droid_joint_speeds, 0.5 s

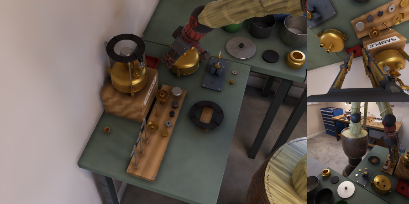R joints 6 5 36 95 15 20 -24, 663 -38 184, 42 5 -91, -10 100 0, 33. Torso joints 265. Camera 83 616 1162, 41 -40 -82, -71 -70 -2

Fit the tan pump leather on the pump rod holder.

[-0.34, -0.29, -0.07, 0.28, -0.24, 0.12, 0.34, 0.75, 0.000]
